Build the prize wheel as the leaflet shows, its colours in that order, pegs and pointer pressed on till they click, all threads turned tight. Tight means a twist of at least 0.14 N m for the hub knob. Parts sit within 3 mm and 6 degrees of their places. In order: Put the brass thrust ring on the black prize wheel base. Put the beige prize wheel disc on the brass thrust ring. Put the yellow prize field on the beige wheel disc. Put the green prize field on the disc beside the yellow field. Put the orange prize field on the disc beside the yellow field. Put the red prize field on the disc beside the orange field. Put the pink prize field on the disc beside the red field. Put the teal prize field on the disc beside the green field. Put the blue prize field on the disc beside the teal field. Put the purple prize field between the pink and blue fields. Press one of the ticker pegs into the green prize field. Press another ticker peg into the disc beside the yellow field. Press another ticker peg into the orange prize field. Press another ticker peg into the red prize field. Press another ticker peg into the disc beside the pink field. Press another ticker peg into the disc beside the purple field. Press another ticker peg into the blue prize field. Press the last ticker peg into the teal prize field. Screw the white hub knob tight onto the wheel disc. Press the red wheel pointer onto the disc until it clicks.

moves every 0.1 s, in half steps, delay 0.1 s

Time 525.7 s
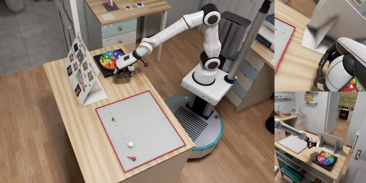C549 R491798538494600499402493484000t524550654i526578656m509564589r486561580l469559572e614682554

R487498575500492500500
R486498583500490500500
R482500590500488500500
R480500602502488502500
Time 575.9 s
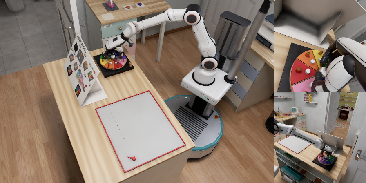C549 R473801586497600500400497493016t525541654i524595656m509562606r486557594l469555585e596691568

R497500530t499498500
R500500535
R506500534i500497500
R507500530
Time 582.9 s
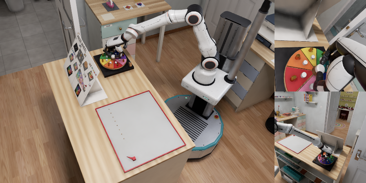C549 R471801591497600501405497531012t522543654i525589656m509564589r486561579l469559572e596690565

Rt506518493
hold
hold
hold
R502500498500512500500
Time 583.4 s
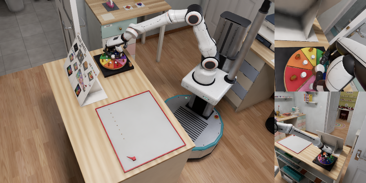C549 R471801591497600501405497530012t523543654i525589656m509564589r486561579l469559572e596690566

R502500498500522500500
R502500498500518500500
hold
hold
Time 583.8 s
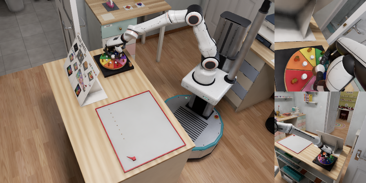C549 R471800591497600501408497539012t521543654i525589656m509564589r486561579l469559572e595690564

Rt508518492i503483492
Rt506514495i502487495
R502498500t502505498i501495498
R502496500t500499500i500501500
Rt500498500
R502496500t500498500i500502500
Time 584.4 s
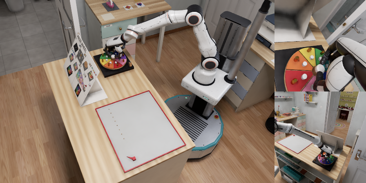C549 R471800591497600501408497540013t522542654i525589657m509564589r486561579l469559572e596690564

Rt500498500i500502500
R502494498t499496501i499504500
R503480492500498502500t499497500
R505466481t501499500i499503500m500498507r500499502l500499502
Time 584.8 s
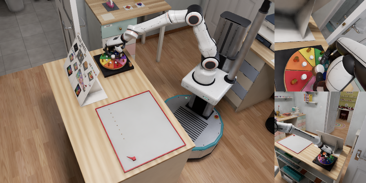C549 R471800591497600501408497540018t521539654i525592657m509564589r486561579l469559572e596690564

R513472449500494500500t502500500m500499508r500497509l501497507
R519488416502488498500m500499508r500498506l501498505
R521498400502488500500t502500500m500500509r500498510l501498508
R520500394500488500500m500499508
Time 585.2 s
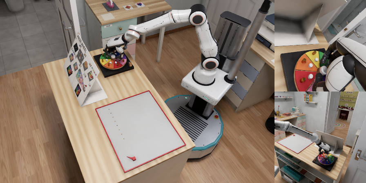C549 R473795580497600501406497535020t522538655i524595657m509563596r486559586l469557577e600687561

R522500394498488498500m500499507r500498506l501499506
R523500392498488498500r500500503
R522498394498488500500r500499502
R523500392498486500500r500500501
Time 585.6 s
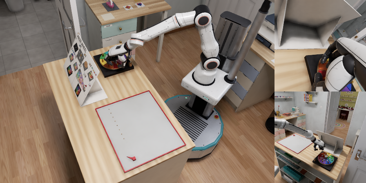C549 R478795557497600502404496527019t524538654i524595657m509561605r486557593l470556584e605685555

R522500394498486500500
R522500394498488500500
R523500392498488498500
R522500394498488498500
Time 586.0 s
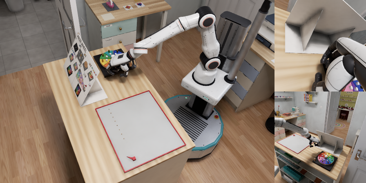C549 R482795534496600501402496517019t524538654i524595657m509561605r486557594l470556584e608684549

R522500394498486500500
R524500399498486500500
R522500394498488500500
R523498392498488500500
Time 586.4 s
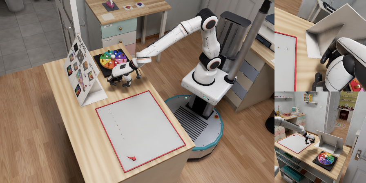C549 R487795511496600501400496508019t524538654i524595657m509561605r486557594l470556584e609684544

R522498396498486500500
R522498394498486500500
R522500396498488500500
R522500396498488500500
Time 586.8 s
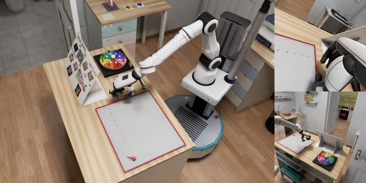C549 R492795487496600501400496498019t524538654i524595657m509561605r486557594l470556584e607686537

R522500398498488500500
R522498394498486500500
R522498398498486500500
R522498398498488500500
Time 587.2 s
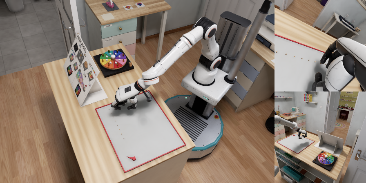C549 R497796460497600501401497488019t524538654i524595657m509561605r486557594l470556584e605690527

R522498396498488500500
R522498396498488500500
R522498398498488500500
R522498396498486502500
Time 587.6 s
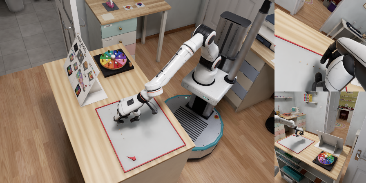C549 R501796440497600501402497480019t524538654i524595657m509561605r486557594l470556584e603695519

R520498396498486502500
R522498396498488500500
R522504398496488499500
R520512398496486501500
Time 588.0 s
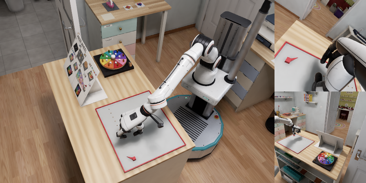C549 R506796417497600501404498471019t524538654i524595657m509561605r486557594l470556584e601703508

R517528414498488502500
R514542431498488502500
R507550459496490501500
R500546486496492501500
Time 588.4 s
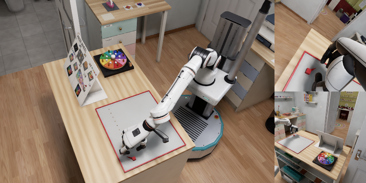C549 R510803395497600500408497461019t524538654i524595657m509561605r486557594l470556584e598717495

R498526500
hold
hold
R499498506
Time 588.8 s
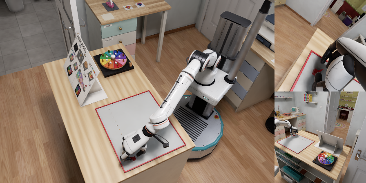C549 R510808394497600499409497458019t524538654i524595657m509561605r486557594l470556584e597717495

hold
R499500504t501503500i501496499
R501506504500498500500t501505500i501494499
R505516507
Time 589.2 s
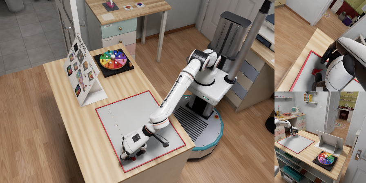C549 R510809394497600499409496458017t524539654i524594657m509561605r486557594l470556584e597717495

R503522507500498500500i500495500
R501522504i500496500
R500518502t500501500i501496500
R500510502t500503500i501495500
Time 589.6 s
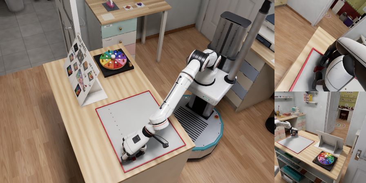C549 R510814395497600499410497457010t525543654i525588656m509561605r486557594l470556584e597718495

R500502502t500504500
Rt500504500i500496500
Rt500504500i500495500
Rt500499500i499500500
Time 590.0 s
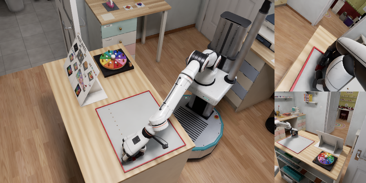C549 R510815395497600499410497457005t525546655i526583657m509561605r486557594l470556584e597718495

Rt500504498i501495498m500500498r500500498l500500499
Rt501510495i502491494m500500495r500500496l501500496
Rt502514493i503487492r500500496
Ri502488493m500500495r500500496l501501496
Rt501515494i502487494m500500495r500500496l501501496
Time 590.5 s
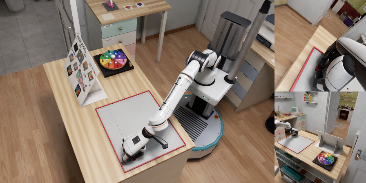C549 R510815395497600499410497457003t525548654i526581656m509562601r486557590l470556581e597718495

Rr500501496
Rt501515494m500500496r500501496l500501497
Ri503486493m500500496r500501496l500501497
R501498504
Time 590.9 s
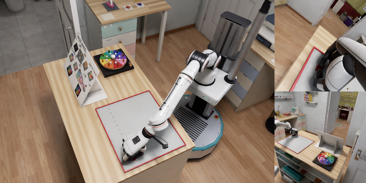C549 R510815395497600499410497457002t524548654i526582656m510562595r486558585l470557576e597718495

Rm500500496r499501496l500501497
R499500504
Rm500501497r499502498l500501498
hold
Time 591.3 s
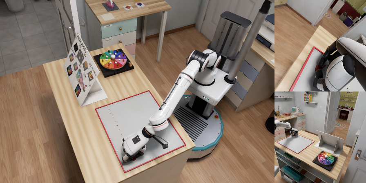C549 R510815395497600499410496457002t524548654i527581656m510562591r486558581l469558573e597718495

Rm500502499r500502499l500501499
R502496502
R502492502
R500482502
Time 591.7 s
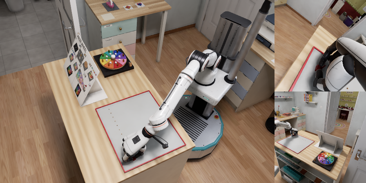C549 R510815396497600499410497457003t524548654i527581657m510564589r486560580l469560572e597718495

R500472502
R499462504
R501454508
R500444524
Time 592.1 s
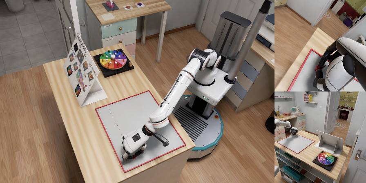C549 R510809396497600499410496457003t524548654i527581657m510564589r486560580l469560572e597716496

R500438549500502500500
R497442575
R494456592
R492474602
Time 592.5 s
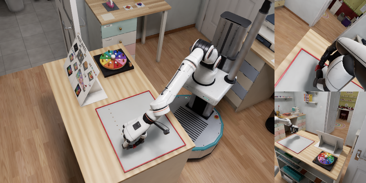C549 R510796408496600498409496458003t524548654i527581657m510564589r486560580l469560572e601706504

R494488605502502498500
R496494607
R496496607
R495498609
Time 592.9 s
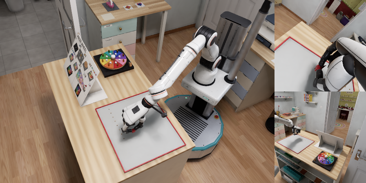C549 R508794431496600499409496458003t524548654i527581657m510564589r486560580l469560572e605694518

R494500606500502498500
R493500608t503514494r500501499
R495498609502502498500
R496498607
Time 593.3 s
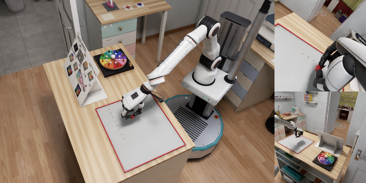C549 R507794455496600498409496459003t525548654i527581657m510564589r486561580l469560572e610687531

R496498607
R496498605
R496498607502502500500
R496498607
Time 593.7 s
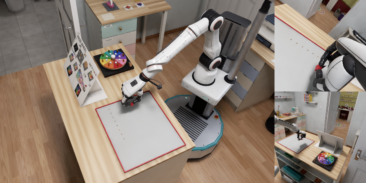C549 R506794481496600498409496460003t525548655i527581657m510564589r486561579l469560572e617682543

R494498606502502498500
R493500608
R496500607
R496498607502502500500
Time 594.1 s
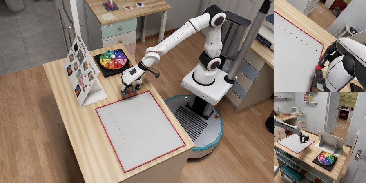C549 R505794501497600498408496461003t525548655i527581657m510564589r486561579l469560572e620680548

R495498609
R496500607
R496500607
R496500607502502498500
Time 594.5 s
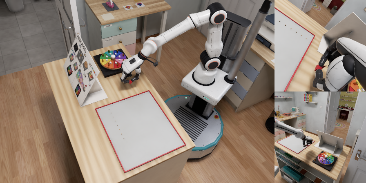C549 R503793525496600498408496461003t525548655i527581657m510564589r486561579l469560572e623679553

R496500605
R496500607
R496500607
R496500607
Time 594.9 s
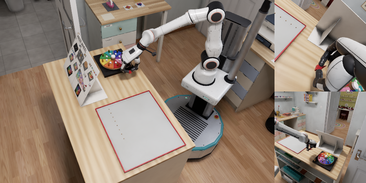C549 R502793548497600498408496462003t525548655i527581656m510564589r486561579l469560572e623680557

R496500607
R496500603502502500500
R498500595
R498506581502502498500
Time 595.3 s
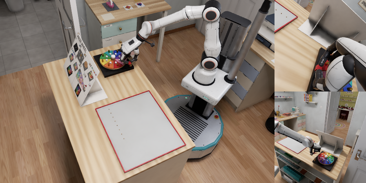C549 R501793571496600498407496463003t525548655i527581656m510564589r486561579l469560572e619681562

R499516555502502498500
R499516526
R501508506
hold
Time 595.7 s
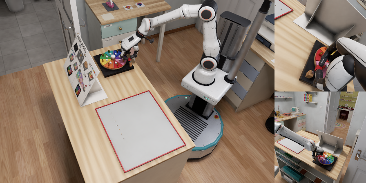C549 R501796581497600498407496463003t525548655i527581656m510564589r486561579l469560572e615682566

hold
hold
hold
R503500496
hold
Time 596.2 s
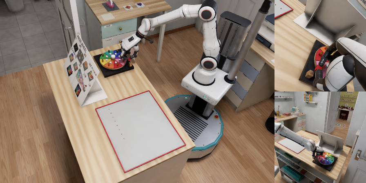C549 R501796581497600499407497463003t525548655i527581656m510564589r486561579l469560572e615682566

hold
hold
R508496499500498500500
R514498498498496500500
R513508498498494500500
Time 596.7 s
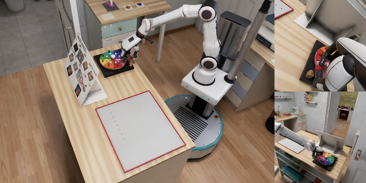C549 R501796581497600499407497463003t525548655i527581656m510564589r486561579l469560572e615682565

R506516499498496500500
R504512501498498500500
hold
hold
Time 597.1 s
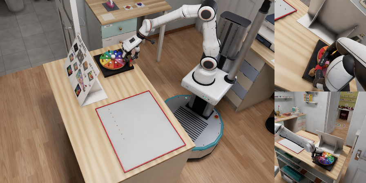C549 R503799581497600497408496460003t525548655i527581656m510564589r486561579l469560572e614682566

hold
R500502498500498500500
hold
R502504498
R502504498
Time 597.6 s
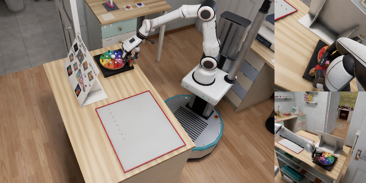C549 R503799581497600497409496459003t525548655i527581656m510564589r486561579l469560572e614682566

R500504498
R500504500
R500504500
R502504500
